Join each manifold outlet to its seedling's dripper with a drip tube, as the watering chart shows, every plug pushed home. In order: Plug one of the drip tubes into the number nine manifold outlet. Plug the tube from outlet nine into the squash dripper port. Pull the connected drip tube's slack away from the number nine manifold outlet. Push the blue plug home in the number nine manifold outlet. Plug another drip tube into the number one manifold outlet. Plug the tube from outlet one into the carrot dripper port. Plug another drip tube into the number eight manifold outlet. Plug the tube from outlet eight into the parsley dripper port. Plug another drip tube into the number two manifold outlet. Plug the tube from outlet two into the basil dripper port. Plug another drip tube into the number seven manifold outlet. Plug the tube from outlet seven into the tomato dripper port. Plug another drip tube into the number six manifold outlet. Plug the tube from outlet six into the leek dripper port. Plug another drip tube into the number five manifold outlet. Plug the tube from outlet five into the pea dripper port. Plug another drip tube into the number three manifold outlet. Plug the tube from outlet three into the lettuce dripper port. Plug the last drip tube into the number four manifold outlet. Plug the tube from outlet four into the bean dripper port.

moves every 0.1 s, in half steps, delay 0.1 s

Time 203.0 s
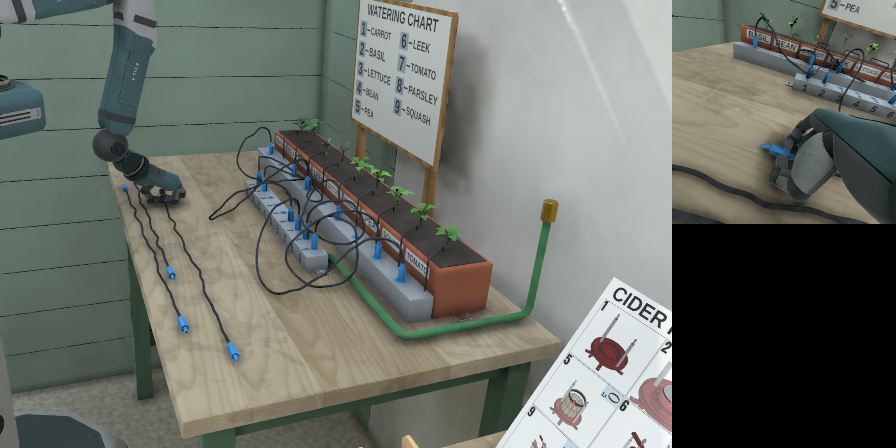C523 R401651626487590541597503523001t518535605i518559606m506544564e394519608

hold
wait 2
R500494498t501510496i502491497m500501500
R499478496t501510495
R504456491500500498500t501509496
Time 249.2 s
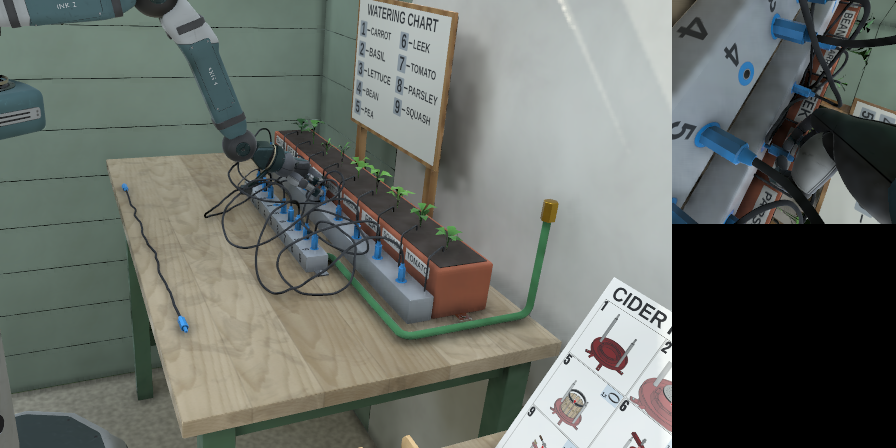C523 R501631606583547469531508595002t518535606i518559607m506545563e413523580

Rt502510495i502490494
Rt502511495i502489493
hold
hold
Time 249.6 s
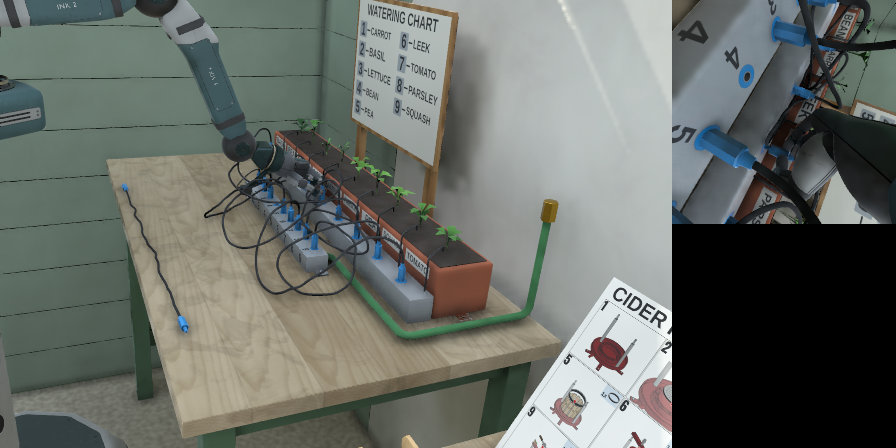C523 R501631607583547469531508595001t517536605i518559607m506545563e412523581

R503506495506504501500t502513494i503487492
R503508495510506500500t503519489i504481487
R503512493t504520488
R503518493502502500500i504480486
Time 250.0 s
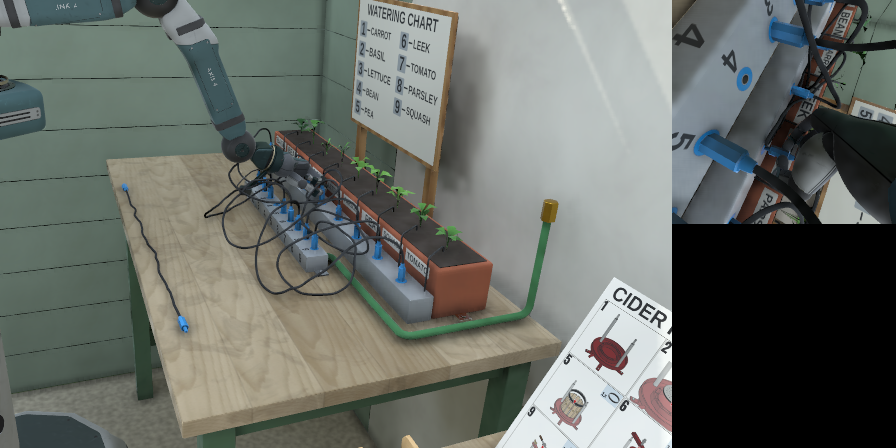C523 R501631607582548470532504595001t517536605i518559607m506545563e413524581

R502524491
R502526491500502502500
R502532489
R502536489t505520488i504480487
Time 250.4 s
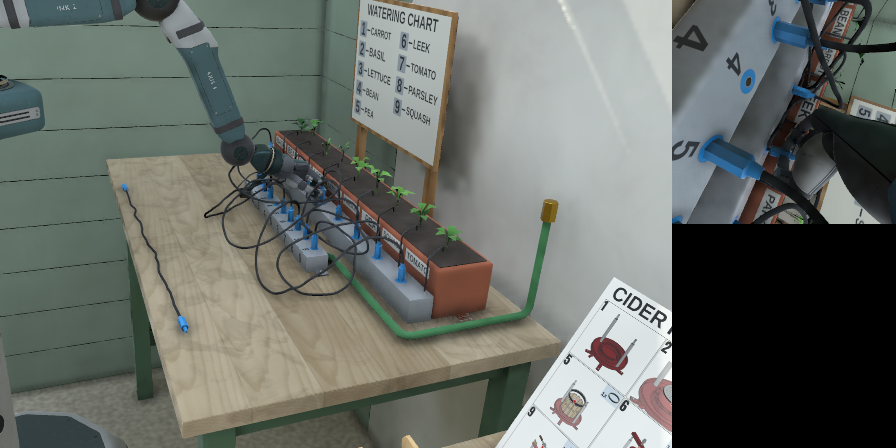C523 R501632607583547470533502594001t515536605i519559607m506545563e413526581

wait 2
R502526489
hold
R502524489t505515492i503484491
R501514494t502505498i501494498
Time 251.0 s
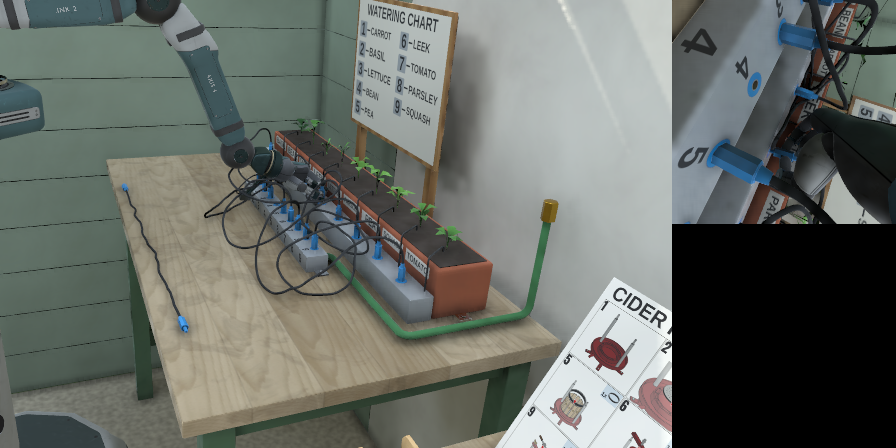C523 R501633607583547470533502594000t513537605i518559608m506545563e413526581

R500506500t500499500i500501500
R500504500498500500500t500496501i499503500
R502502498t500496500i499505500
R505498495496500501500
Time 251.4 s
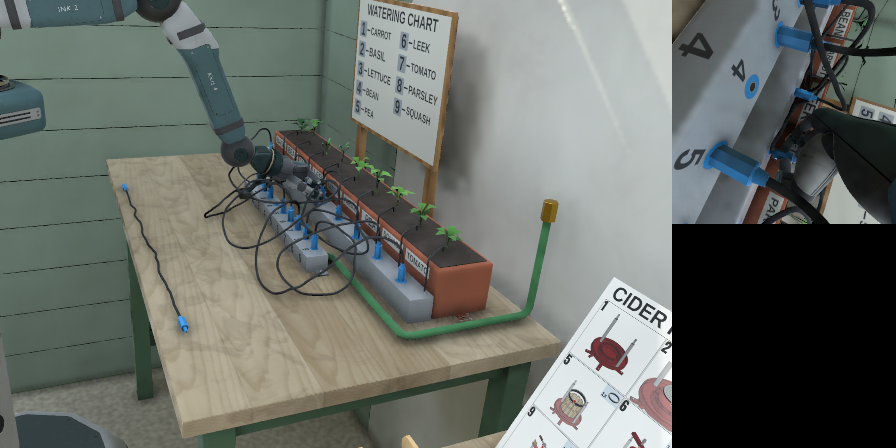C523 R500633607582548470533503594003t512535606i518560608m506545563e413525581

R507494495494498501500
R507490495492498502500
R509490496494498501500i499503500
R509494496496500503500
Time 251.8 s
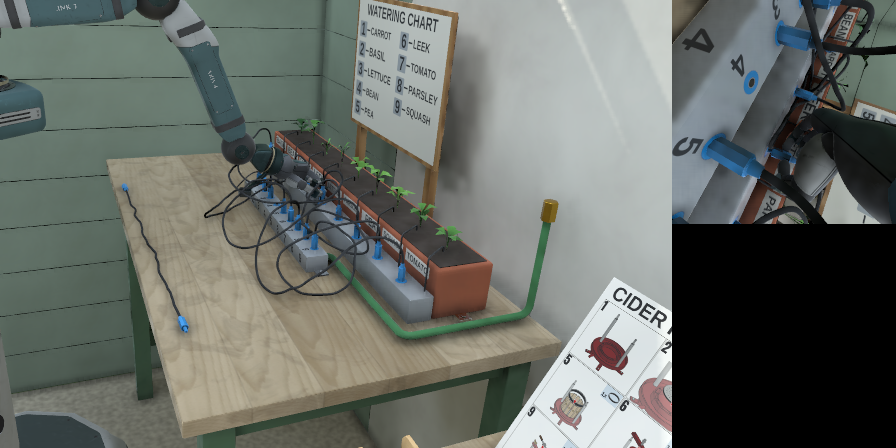C523 R501632607582548469531507595007t513532605i518562608m506545563e413524581

hold
Ri499504500
R507498495
hold
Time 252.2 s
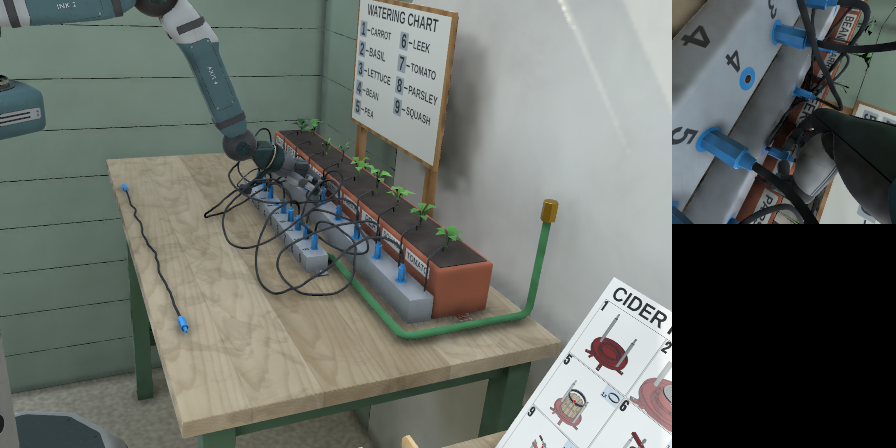C523 R501631607582548469530509595007t513532605i518562607m506545563e412523581

Rt505503501i500498501m500498512
R507500497i500497501
R508500498t504503501i500496501m500499510
R507502497t502499500i501495500
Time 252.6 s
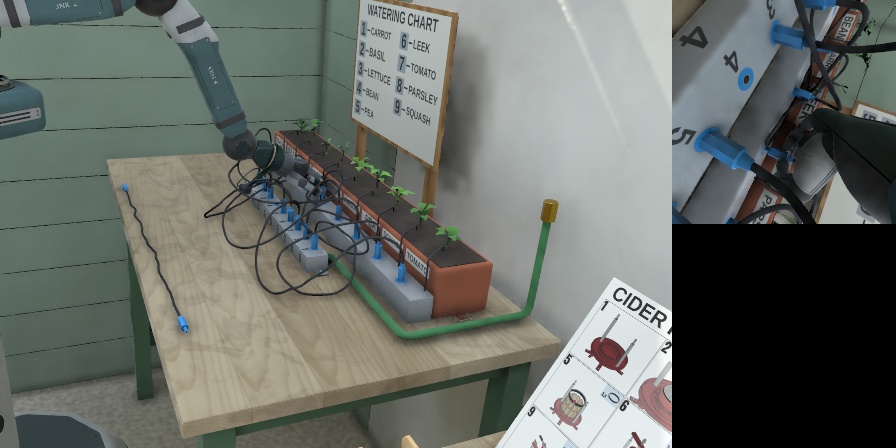C523 R501631608582548469530509595003t516533606i518560608m506543573e412523581

Rt501498500i501495500
Ri501495500
Rt501502499i500499499
Rt500506497i500498497m500500498
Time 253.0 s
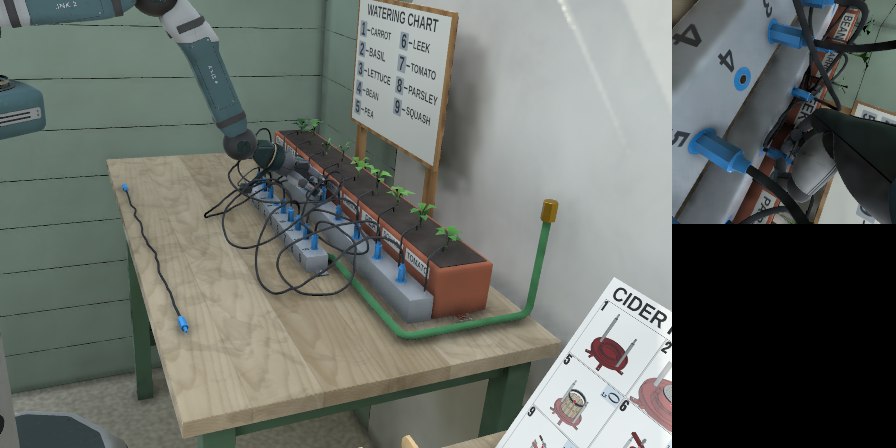C523 R501631608582548469530509595003t518531607i519556608m506543574e412523581

Rt501509496i501495496m500500497
Rt501509496i501493496
Rt501509496i502491496m500500497
Rm500500497
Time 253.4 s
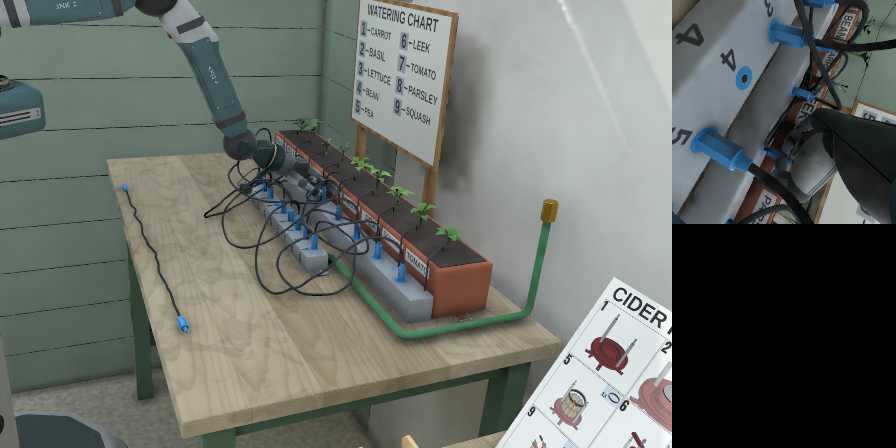C523 R501631607582548469530509595002t518533606i519557608m506543572e412523581

Rm500500497
Ri500492495m500500497
hold
Rm500500497
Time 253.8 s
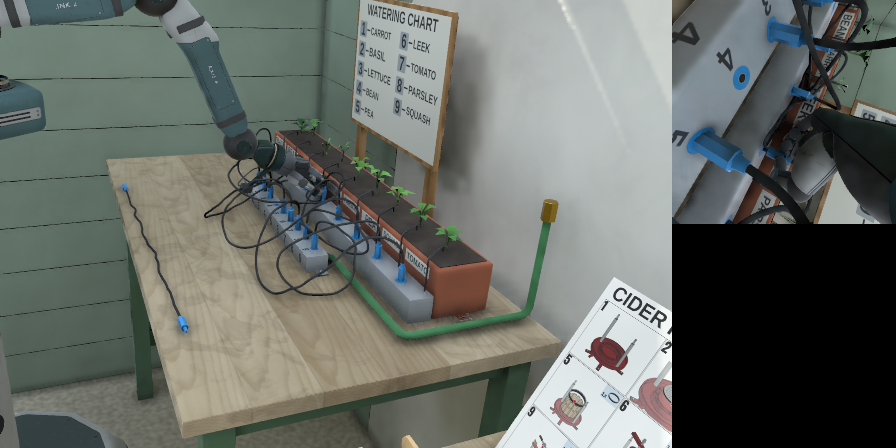C523 R501631608582548469530509595002t518533607i520557608m506543568e412523581

hold
Rm500500497
R505502495502502498500t501511494i502489494m500501498
R501504496504502491500t503518489i504484489
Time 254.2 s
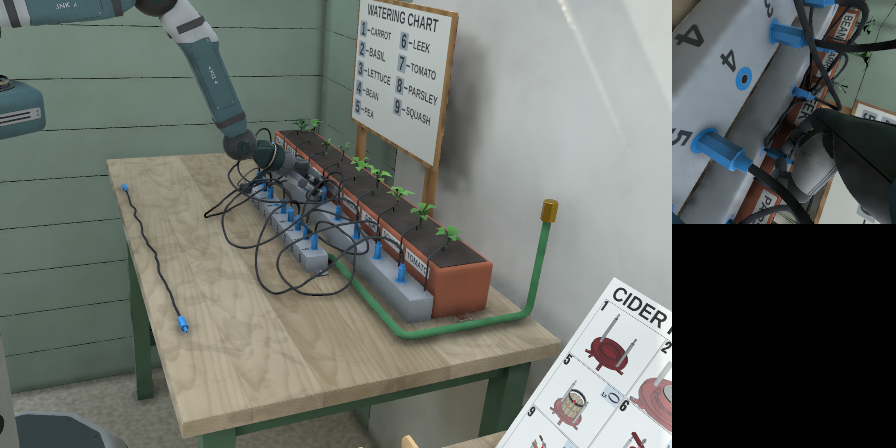C523 R501631607582548469530509595002t517533607i518557608m506543565e412523581

R497508496507502484500t503522486i505480485m500501499
R497512496506500487500
R497518496t504523485i505479484
R499522496
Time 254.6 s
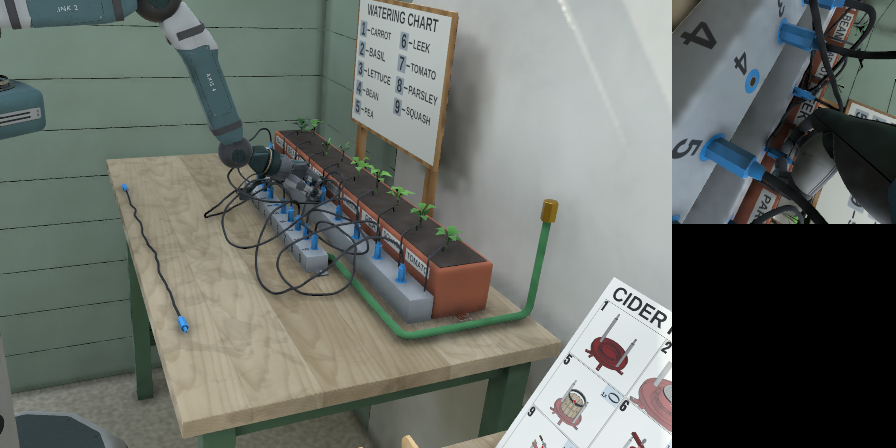C523 R501631607586542471531503595002t517534607i518557608m506545564e413526581

R499524494500502502500
R497528494
R497528496
R497524496
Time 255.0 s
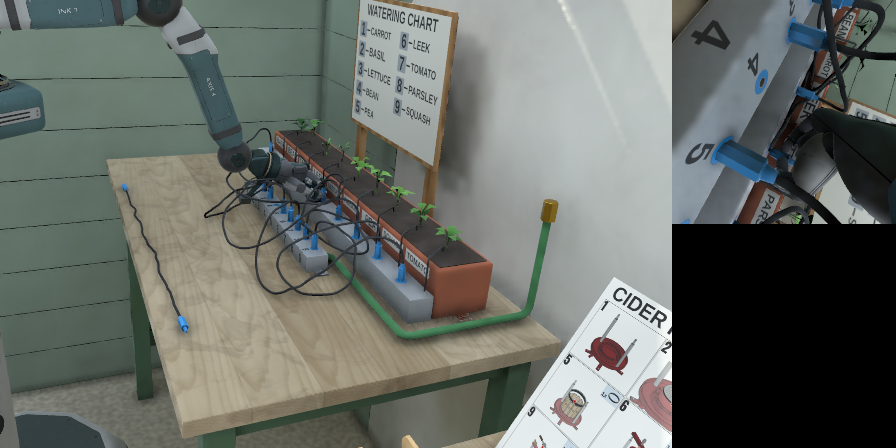C523 R501633607586542471532502595002t516534606i518557608m506545563e413528581

hold
hold
R500512498t502512494i502488493
R502504500t501500500i500499500
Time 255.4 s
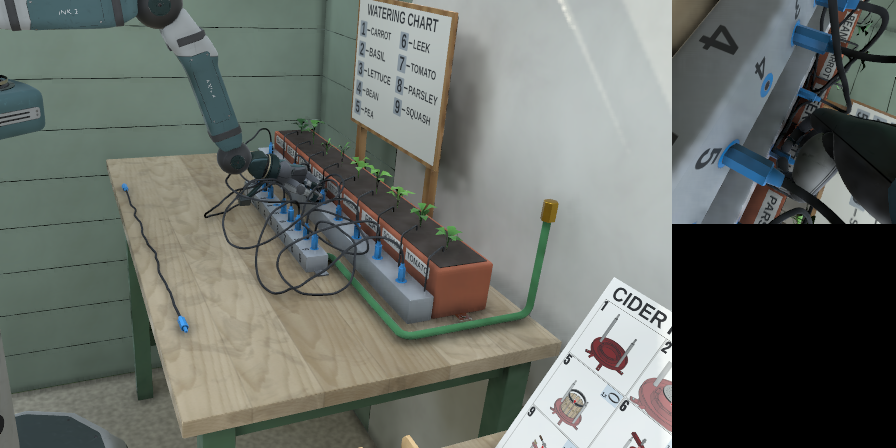C523 R501633607586542471532502595002t516534606i518558608m506545563e413528581

R502502500t500498500i500502500
R500500500t500495500i500504500
R493486503498498502500t500493500i499508499m500499503
R485468505497498507500t501494500i499507499m500499506
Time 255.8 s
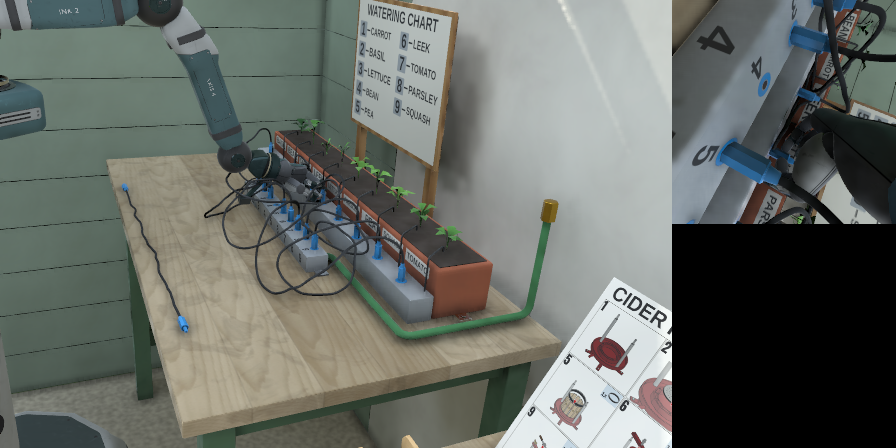C523 R500633607586543470532502595006t516531606i518560608m506545563e413527581

R477448508495498517500t501499500i499504499m500499507
R473438509491498528500i500501500m500500506
R481436508488500541500t501502500i500499500m500500505
R491440506489506551500
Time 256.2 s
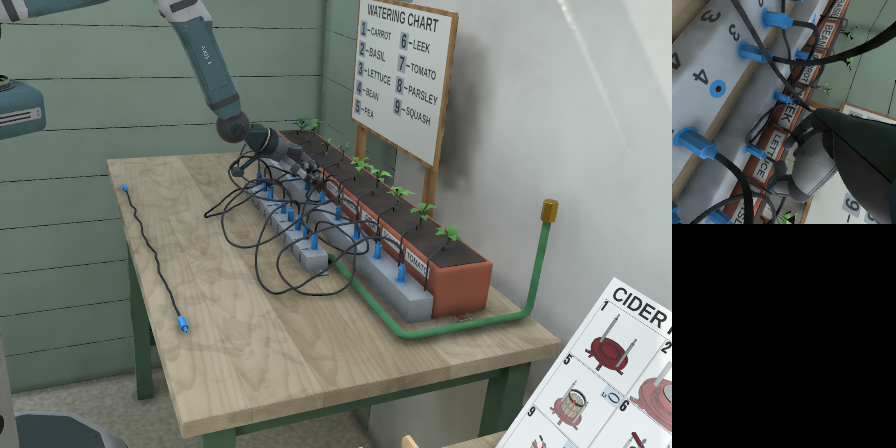C523 R495622609579554469529512595011t517529606i517566608m506543571e409513581

R499444504502518553500
R502448502515530546500m500500501
R504452501525540536500
R504458501532546528500
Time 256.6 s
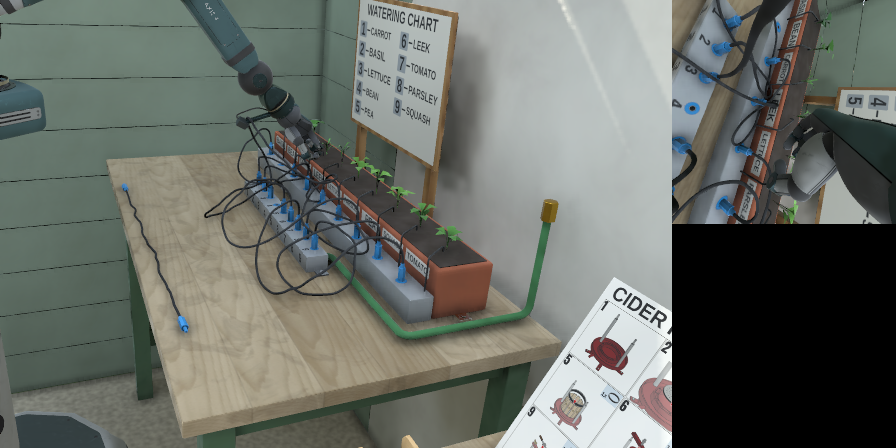C523 R494611609550578463538518591010t517529606i518565608m506543573e403500579

R504464499535548522500
R506468497536548516500
R506470497535548514500
R504470497537548511500
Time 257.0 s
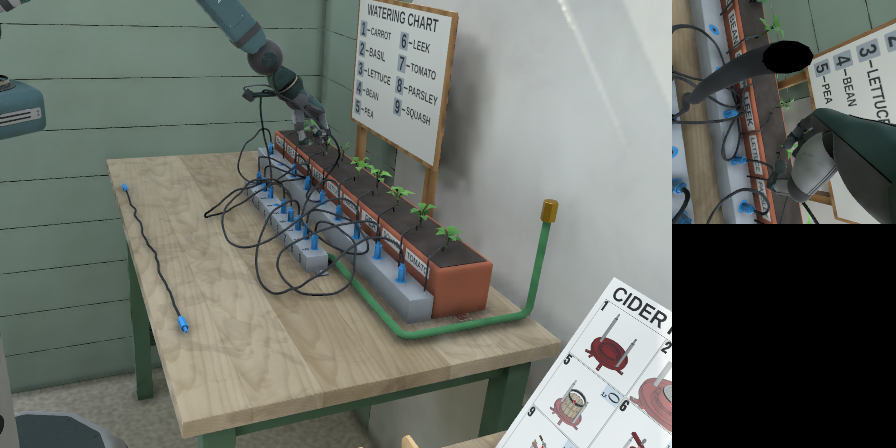C523 R494603609525593472566504575010t517529606i518565608m506543574e402495576

R503472495536548509500
R501474494537546511500
R501474496532542510500
R502478498528536509500
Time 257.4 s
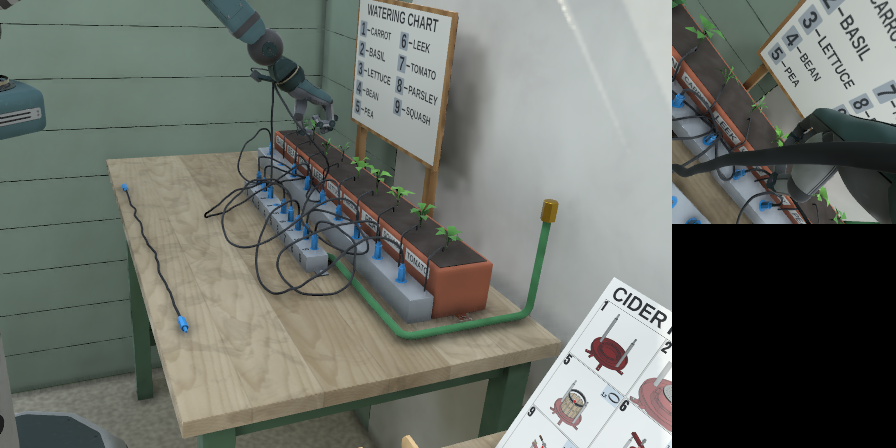C523 R494597609512599492588493546010t517529606i518565608m506543574e400492574

R502484498523528506500
R500488498517522505500
R498492500509512504500
hold
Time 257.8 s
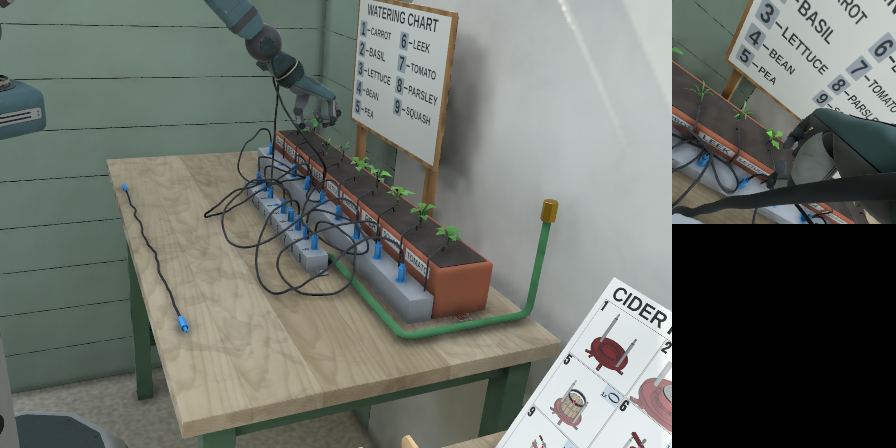C523 R494594608508599506596491527010t517529606i518565608m506543574e399489572

hold
hold
R497498505497496494500
R495494505496490489500
R491492506493486483500
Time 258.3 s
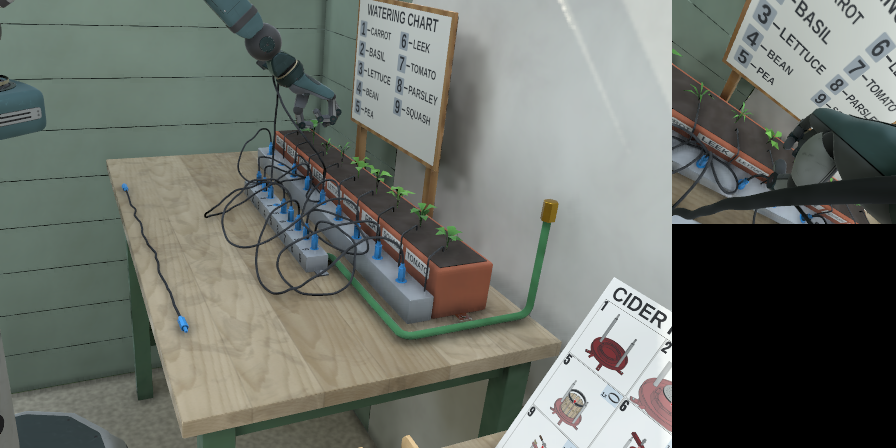C523 R494593608510599506595489528010t517529606i518565608m506543574e398489572

R491490506491482475500
R489490506488478468500
R487490507485476464500
R487490505482476461500
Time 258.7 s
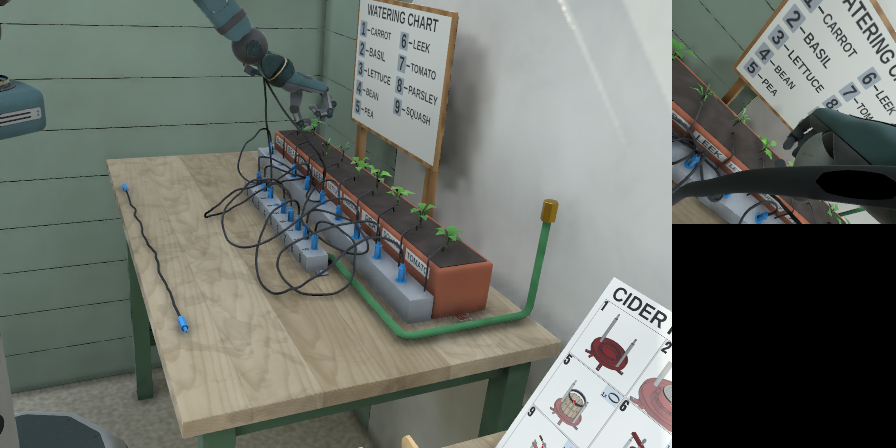C523 R493591609528596501587474541010t517529606i518565608m506543574e396486572

R489490504480478459500
R489490504480480459500
R489492504480482459500
R489492504480484457500
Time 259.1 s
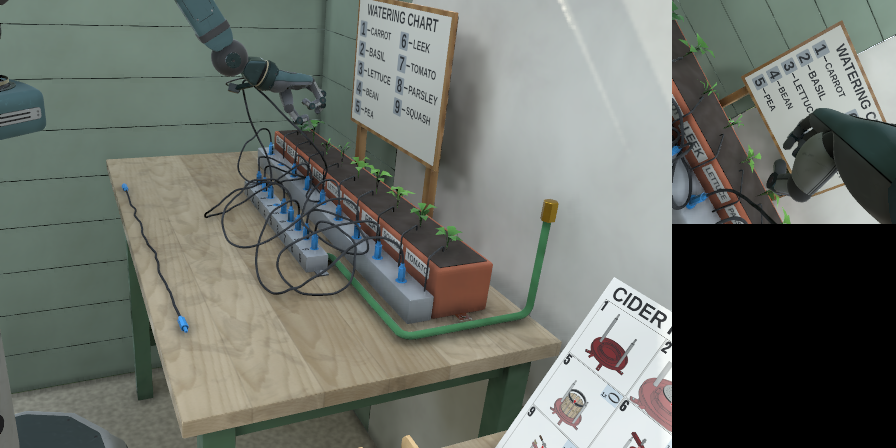C523 R492587610555583495568458560010t517529606i518565608m506543574e394485573

R491492504480486457500
R491492504479490455500
R491494504479492455500
R491494504479494455500
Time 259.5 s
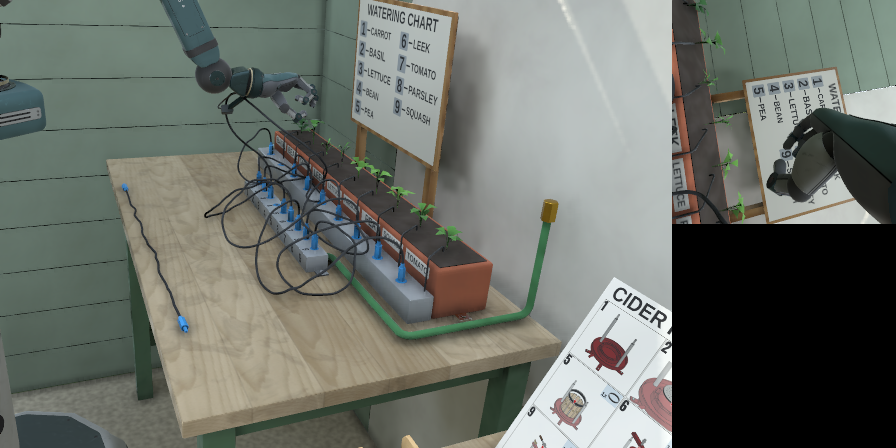C523 R490583610580560491546450573010t517529606i518565608m506543574e396488575

R491494506479496455500
R493494505477498454500
R495492505477500454500
R494486503479504453500
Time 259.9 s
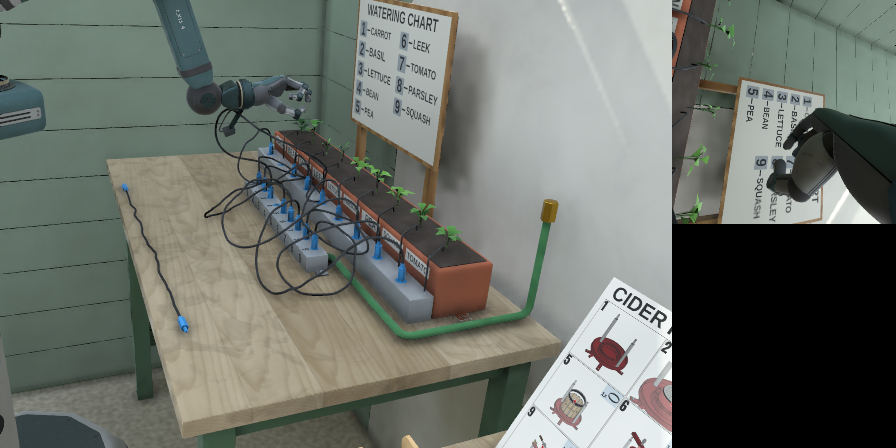C523 R489580611595528486526451583010t517529606i518565608m506543574e401495579

R494476503481506455500
R495456505484506458500
R497436505485506466500
R498428502492504479500
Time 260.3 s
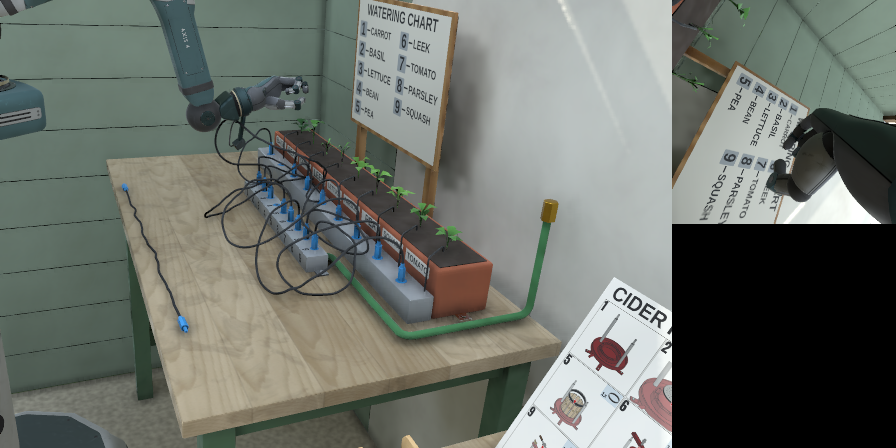C523 R488573612598493481514457589010t518529606i518565608m506543574e404502582

R498432500
R500446500
R500464500
R500482502
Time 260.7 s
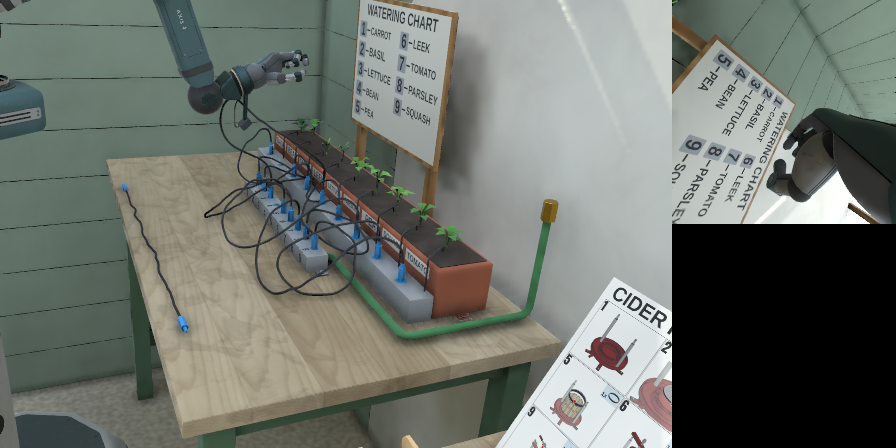C523 R487558612597484480512459590010t518529606i518565608m506543574e399494580

hold
R500502500
hold
hold
hold
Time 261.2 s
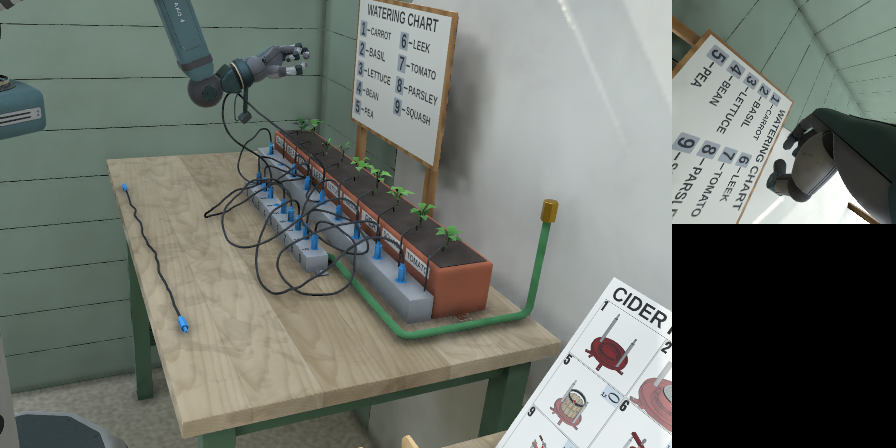C523 R487555612597484480512459590010t518529606i518565608m506543574e398492579

R502488502500500498500
R505472503501500496500
R507454505504500491500
R507444505504500489500
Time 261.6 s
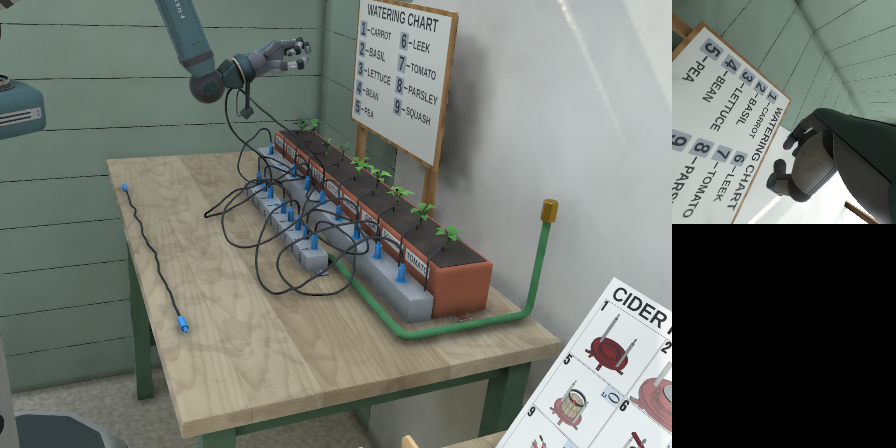C523 R488549612596480479511457590010t518529606i518565608m506543574e397490579

R509442504504500489500
R509446504504500489500
R507458505504500491500
R503472504
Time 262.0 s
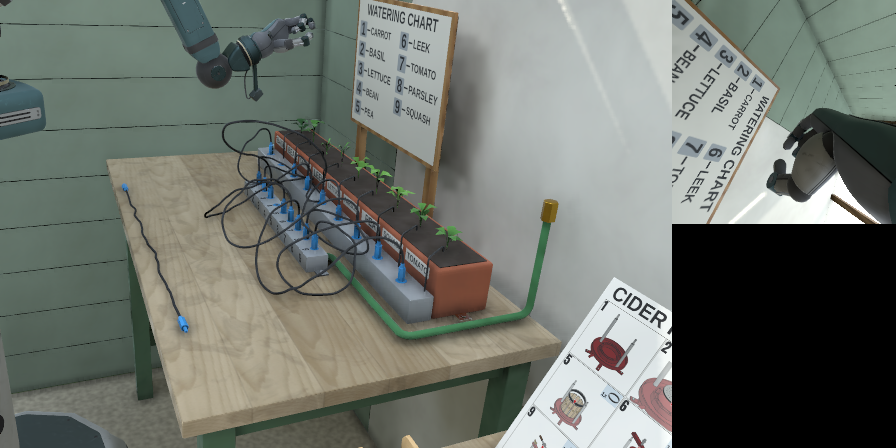C523 R490537613594474478508454588010t518529606i518565608m506543574e394486578

R500486502502500498500
R500496500
hold
hold
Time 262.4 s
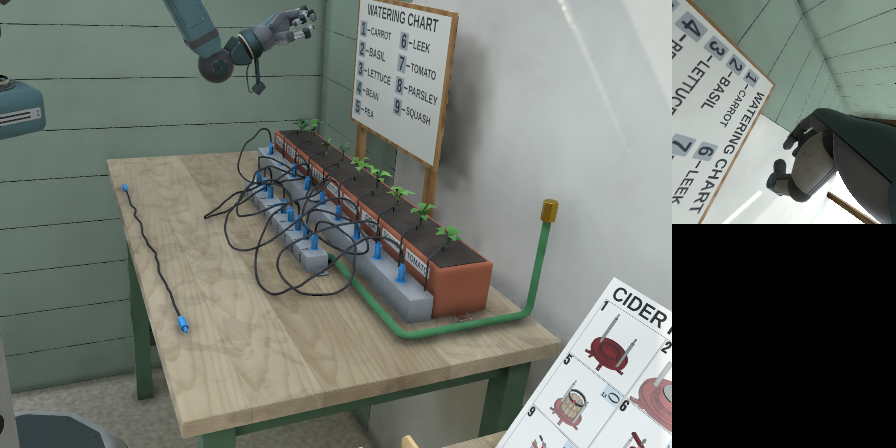C523 R490535613594473478507453588010t518529606i518565608m506543574e393486577

hold
hold
hold
hold
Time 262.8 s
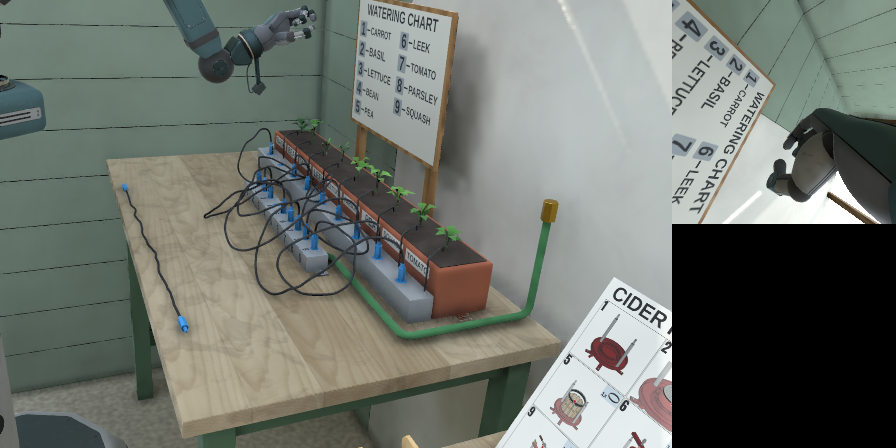C523 R490535613594473478507453588010t518529606i518565608m506543574e393486577

hold
R493512485498502502500
R488522468497504507500
R482532450498506511500
R475542435497508515500
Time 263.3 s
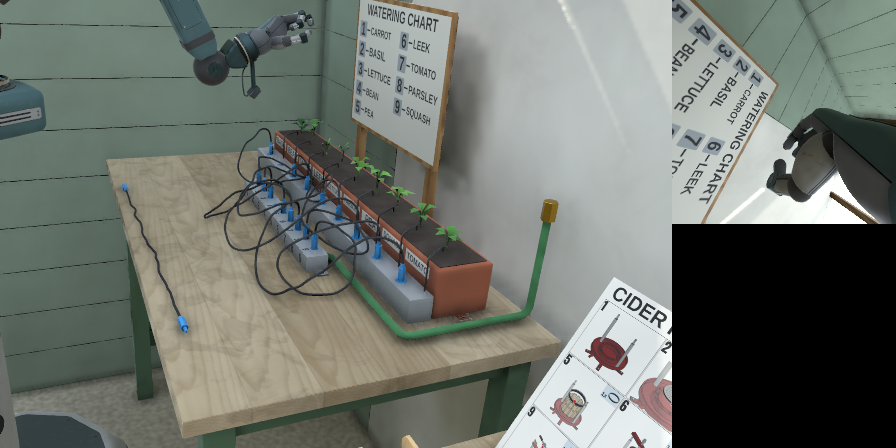C523 R489538609594476477510455589010t518529606i518565608m506543574e393485576

R470552418496510519500
R465558405496512523500
R464562397497514525500
R463566393497516525500
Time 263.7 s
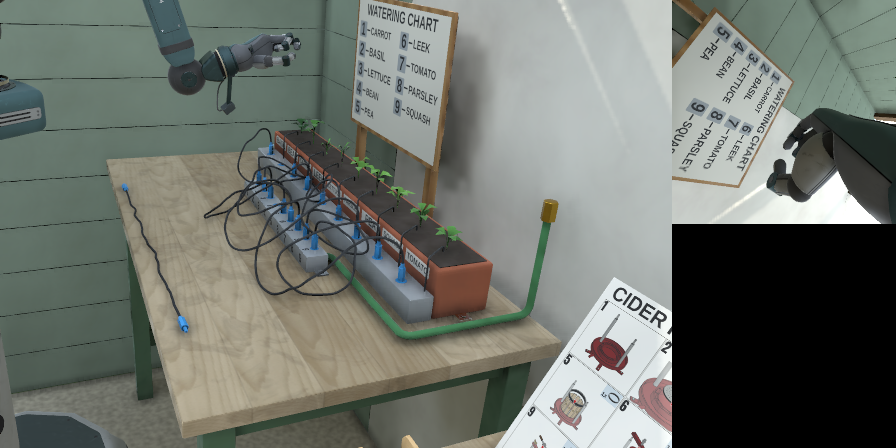C523 R481550591595490470524460588010t518529606i518565608m506543574e392482570

R465568391499518525500
R465566391499520525500
R465566391501520524500
R463566391501522526500
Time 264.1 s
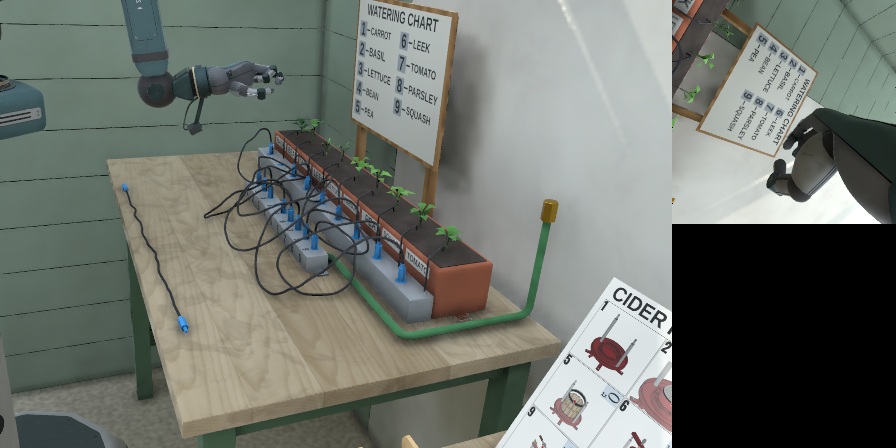C523 R473564568590506458542467585010t518529606i518565608m506543574e393481562

R463566391503522526500
R465566391503524526500
R465568393505524526500
R465570393505524526500
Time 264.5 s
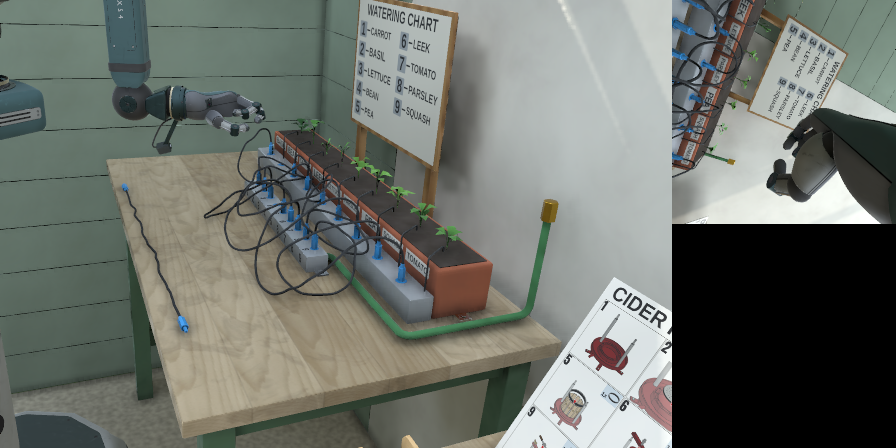C523 R464579545579524444561475576010t518529606i518565608m506543574e396482553

R466570395505526524500
R466570395506526523500
R466572397508526523500
R466574397508526523500
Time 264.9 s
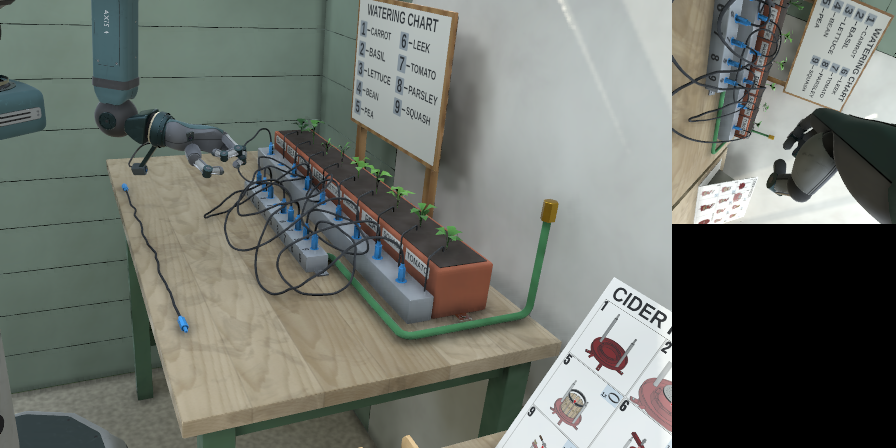C523 R456594523563539432577484562010t518529606i518565608m506543574e399486541

R466578399510526520500
R467582400510526519500
R470586406509524517500
R471592414509522515500
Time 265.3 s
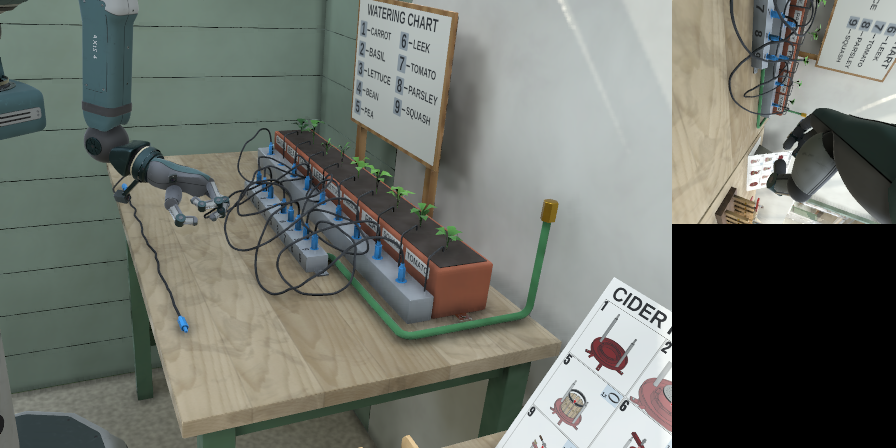C523 R448612502542552425589492545010t518529606i518565608m506543574e402494528

R477598433506518511500
R483600452503512506500
R488590468500508502500
R492576479500506502500
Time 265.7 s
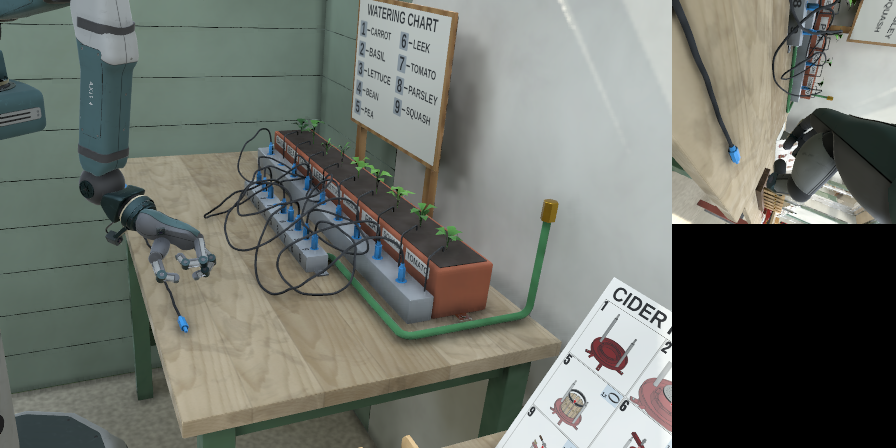C523 R443633489530557423594496534010t518529606i518565608m506543574e406511515

R493556487
R497536493500502500500
R497520496
hold
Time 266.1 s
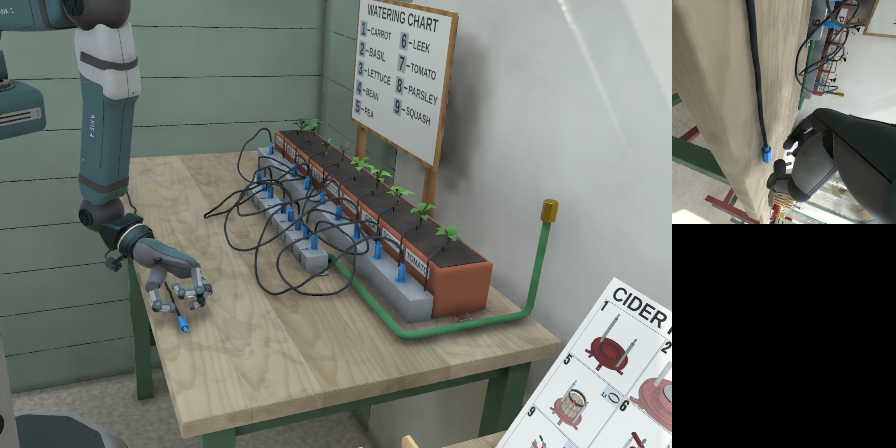C523 R442644486528557423595497532010t518529606i518565608m506543574e408524511

hold
hold
R503520495
R504536491500502500500
R505532493
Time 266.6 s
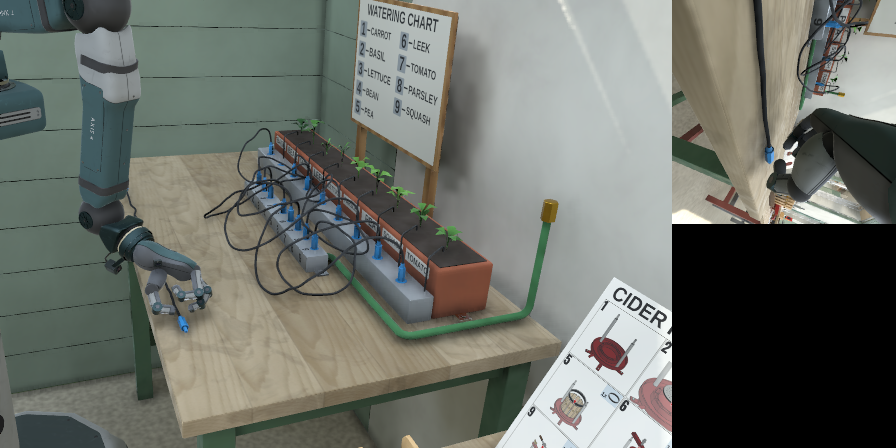C523 R442645486528557423595497532010t518529606i518565608m506543574e408525511

R502520498
R500512500
R500506500
Rt502499501
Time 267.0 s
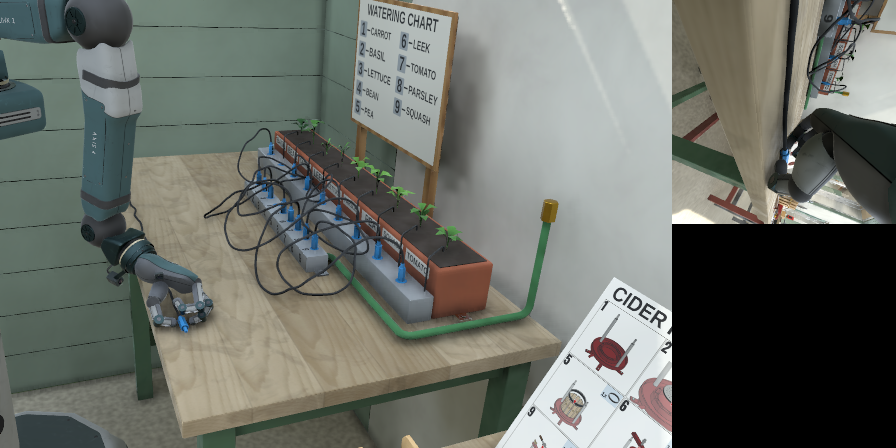C523 R443650484527557422595497531009t516530605i518565608m506543574e409530510

hold
Rt502504501i501495500
hold
hold
Ri500495500
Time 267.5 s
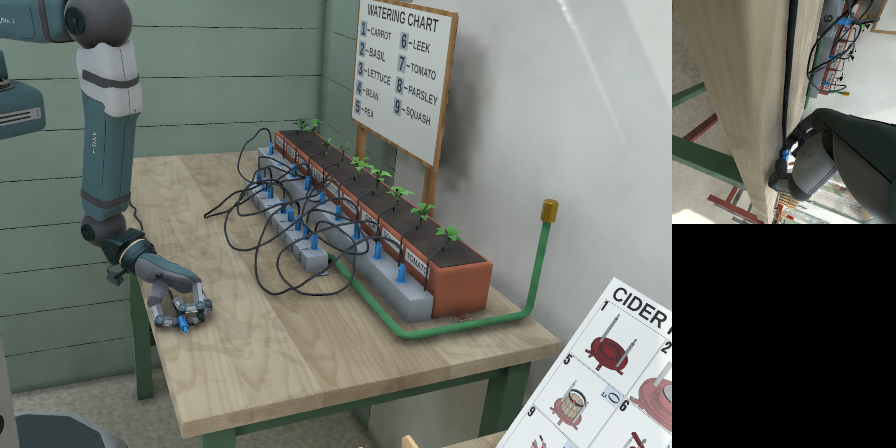C523 R443649484527557422595497531005t516532606i518562608m506543574e409530510

Rt501502500i500495500
Rt501502500
Rt501499500i500498499
Rt502503498i501496497m500500498
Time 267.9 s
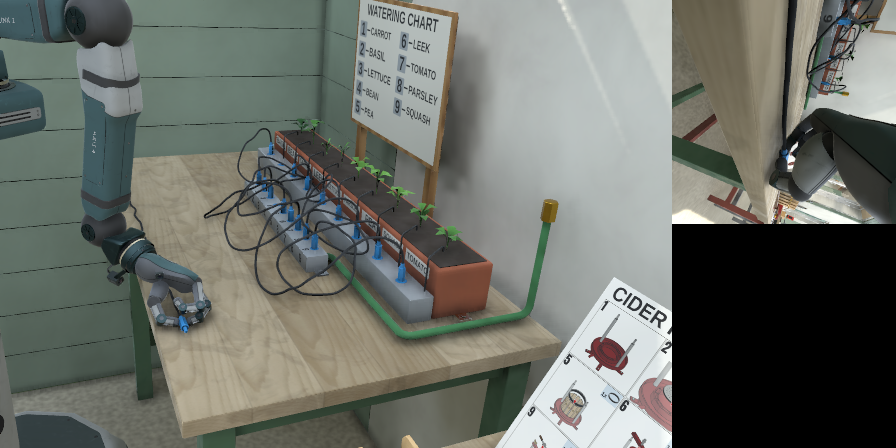C523 R443649485527557422595496531003t516533606i518560608m506543574e409530510

Rt502506497i502493496m500500497
Rt502507497m500500497
Rt501507497i501492496m500500497
Ri501491496m500500497
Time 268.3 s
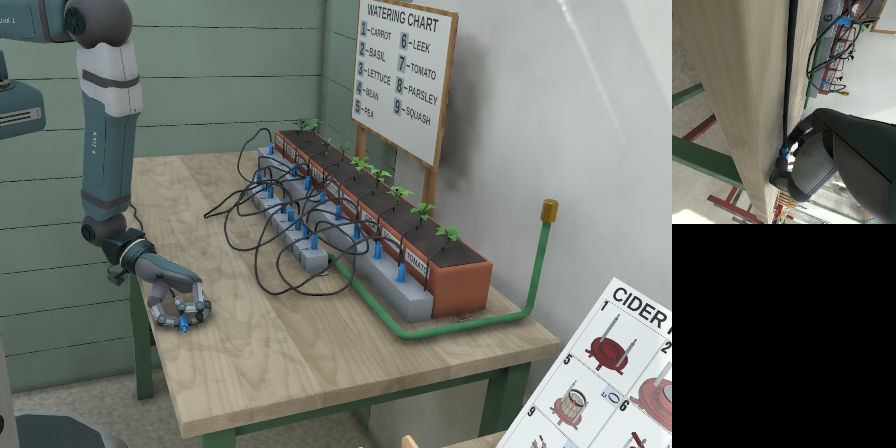C523 R443649484527557422595496531002t517534605i519559607m506543571e409530510

Rm500500497
Rm500500497
Rm500500497
R498504500t502508497i502490495m500500497
